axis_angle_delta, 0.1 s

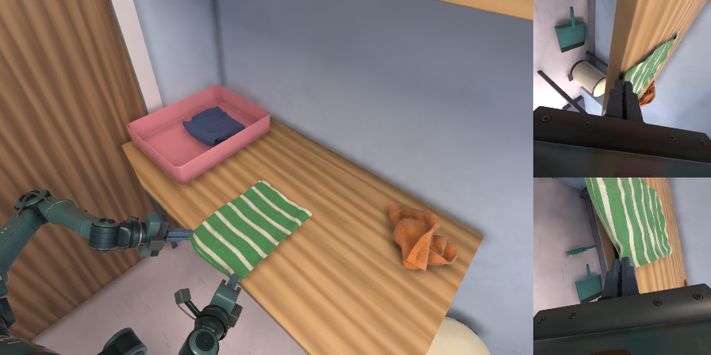R 496 -77 777, 76 44 -47, 53 -1 85, 3. L 494 118 776, 79 -34 -51, 55 0 84, 3. Base. Camera 325 -340 1475, 50 47 -72, 70 -72 2

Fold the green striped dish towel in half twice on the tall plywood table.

right position: 0.6 0.0 1.4; rotation: -0.11 0.99 0.00 3.0; gripper: 0.0
left position: 0.6 0.1 1.4; rotation: 0.10 1.00 0.00 2.7; gripper: 0.2
